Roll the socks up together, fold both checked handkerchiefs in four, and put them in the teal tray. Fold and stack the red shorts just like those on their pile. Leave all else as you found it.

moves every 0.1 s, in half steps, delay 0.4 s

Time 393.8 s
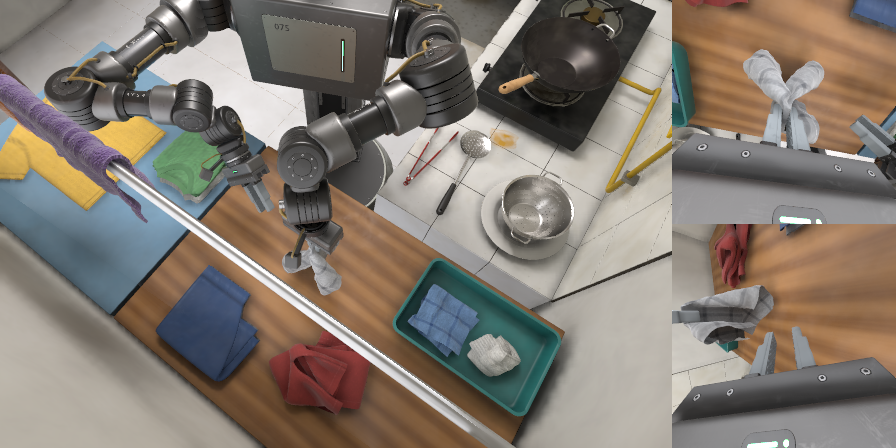C568 R458721348541564435426565517024e367668387 L488703320501600500417500556008e539622355

R522496488474478520500
R522496490474478518500
R520496489474478518500e495542509
R520498489474478518500e493542510
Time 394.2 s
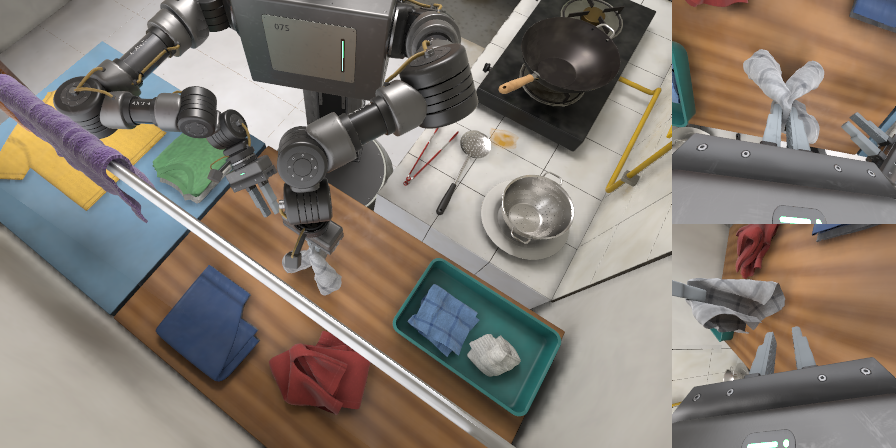C568 R461721345543558431419558498024e368673386 L488703320501600500417500556008e539622355

R520498487474478518500e494548513
R522498490474478518500
R522496490474476518500
R522496490474476518500
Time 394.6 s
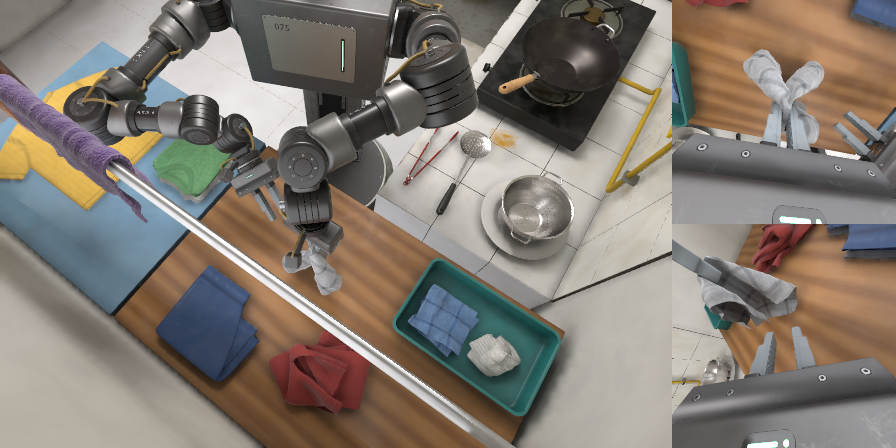C568 R466720343547551428414543473024e368682387 L488703320501600500417500556008e539622355

R522496490474478518500
R522496490474478518500
R521496491474478518500
R519498491477480516500
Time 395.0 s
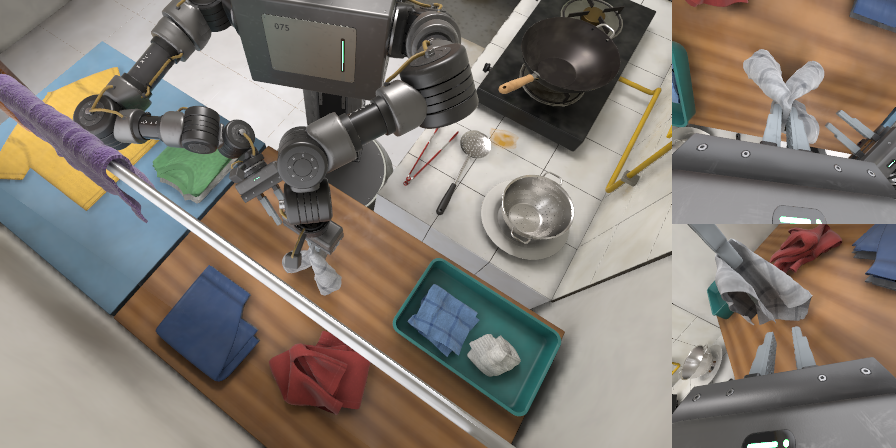C568 R470720340553545428415526454024e367692390 L488703320501600500417500556008e539622355

R516498494482484512500
R512498495487490509500
R507498498493494504500
R504498499495496503500
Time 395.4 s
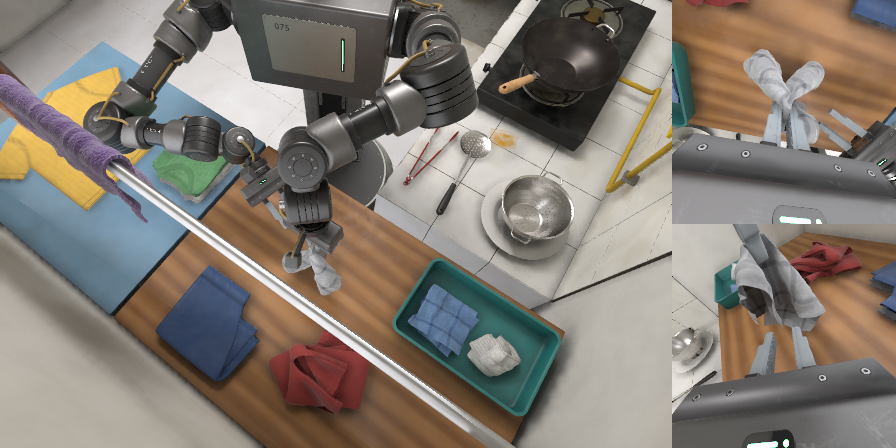C568 R474719339558540429421508440024e368699392 L488703320501600500417500556008e539622355

hold
hold
hold
R500500500
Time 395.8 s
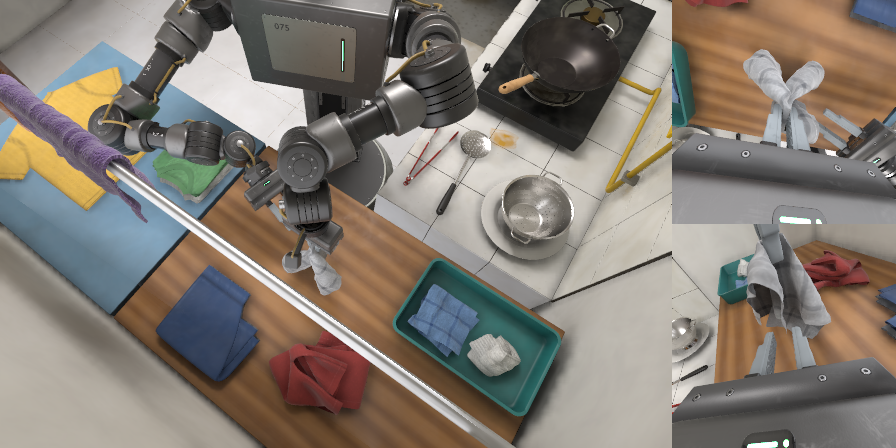C568 R476719338560538430424501436024e368701392 L488703320501600500417500556008e539622355

R502502499
R506504493
R512508487
R519512478
R525516472
R528518468
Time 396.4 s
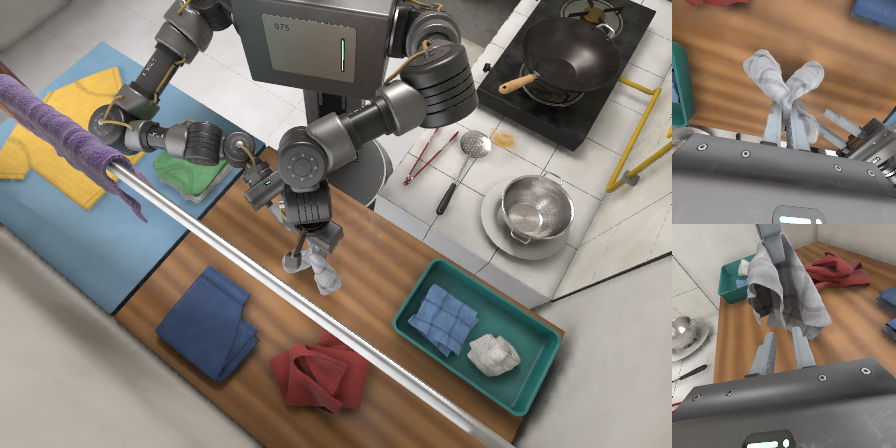C568 R476719337560538430424500435024e369701392 L488703320501600500417500556008e539622355

R528518468
R522516473
R516512482
R511506491
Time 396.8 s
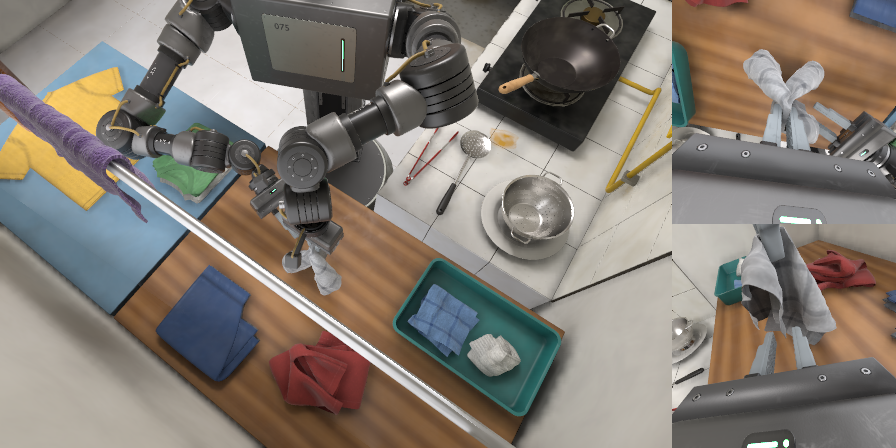C568 R480722332560538430424500435024e373704390 L488703320501600500417500556008e539622355

R505502495
hold
hold
hold
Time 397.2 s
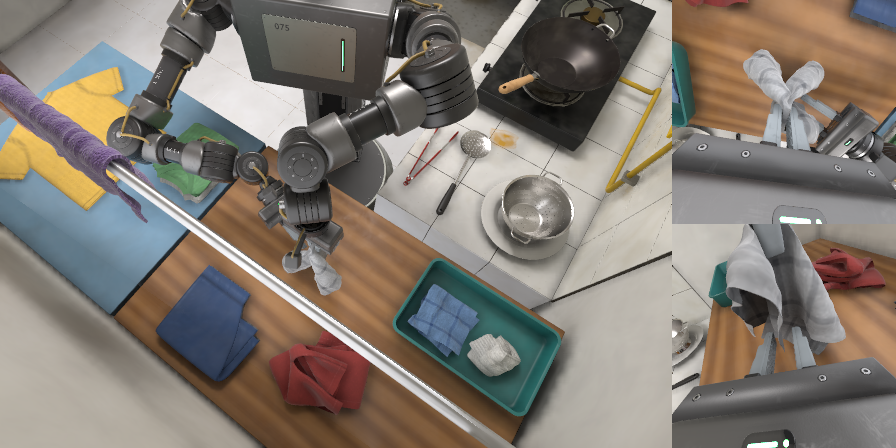C568 R484725328560538430424500435024e377706388 L488703320501600500417500556008e539622355

R500500500500500500476
hold
hold
hold
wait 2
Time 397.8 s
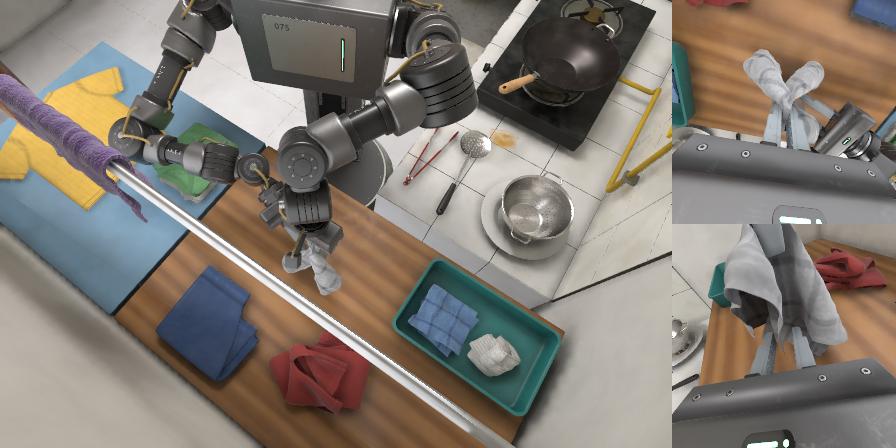C568 R484725328560538430424500435023e378707388 L488703320501600500417500556008e539622355

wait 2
R499498502501500498500
R497496503501502496500
R493492509505504495500
R487488515509506492500
R480482526514508487500
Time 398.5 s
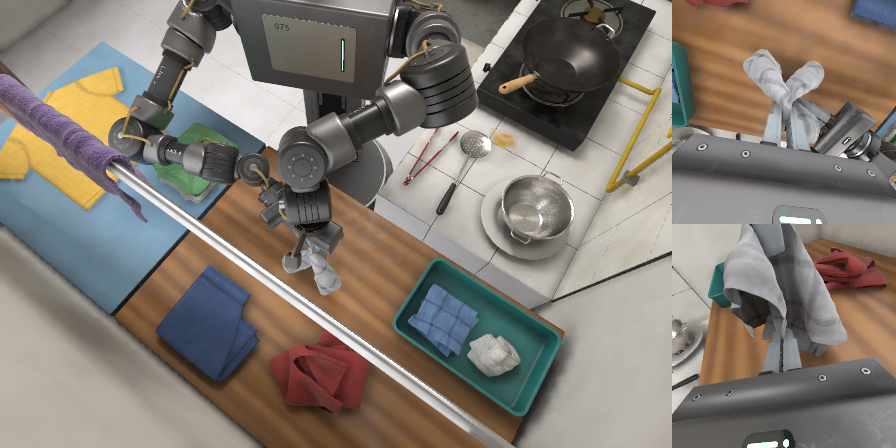C568 R484725328560538430424500435002e378707388 L488703320501600500417500556008e539622355

R476478533519510485500
R473468536522514481500
R475462537523516477500
R481458536526516476500
